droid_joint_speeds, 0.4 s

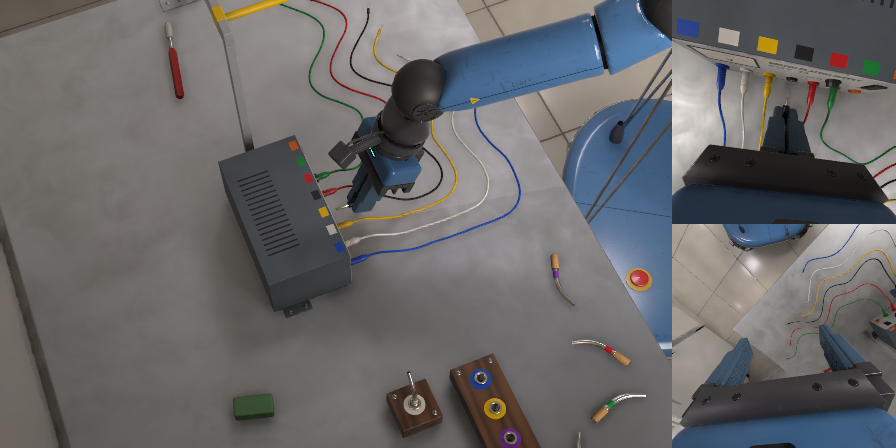R joints -29 28 87 0 -115 29, 522 33 285, 0 0 -100, 0 100 0, 94. L joints 17 14 60 -7 -53 -161, 551 386 36, 31 21 -93, 55 -84 0, 7. Torso joints 845. Base. Camera 383 1136 1360, 13 -47 -88, -98 -20 -4

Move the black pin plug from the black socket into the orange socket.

[0.00, 0.01, -0.01, 0.00, 0.00, 0.00, 0.00, 0.00, -0.01, 0.05, 0.00, -0.04, 0.00, 1.00, 0.000, 0.001, 0.000, 0.000]
